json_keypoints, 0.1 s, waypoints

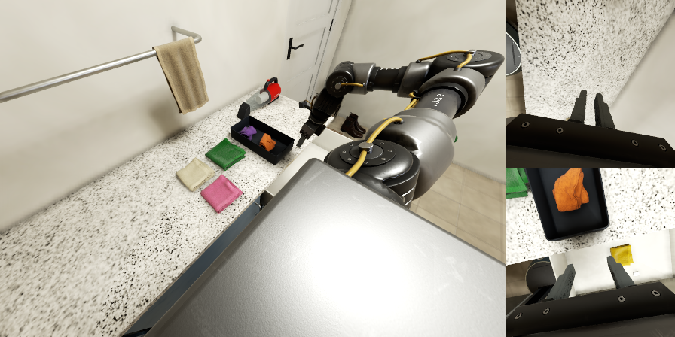R 308 -619 395, 20 0 -98, 1 -100 0, 59. L 457 295 517, 47 -17 -87, 88 11 46, 16. Base. Head -48 52. Camera 100 -56 910, 41 -46 -79, -74 -67 0
{"right": {"points": [284.4, -618.8, 512.9, 307.9, -579.4, 395.2, 308.6, -658.5, 395.4]}, "left": {"points": [400.2, 315.7, 621.1, 472.5, 296.9, 525.5, 440.9, 293.0, 509.1]}, "base": [0.0, 0.0, 0.000], "head": [-0.836, 0.909]}

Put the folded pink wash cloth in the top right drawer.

{"right": {"points": [332.9, -564.2, 514.6, 365.7, -524.4, 399.3, 366.2, -603.5, 399.2]}, "left": {"points": [399.8, 315.9, 620.5, 472.8, 297.1, 525.4, 441.3, 293.3, 508.8]}, "base": [0.2, 0.0, 0.000], "head": [-0.833, 0.909]}
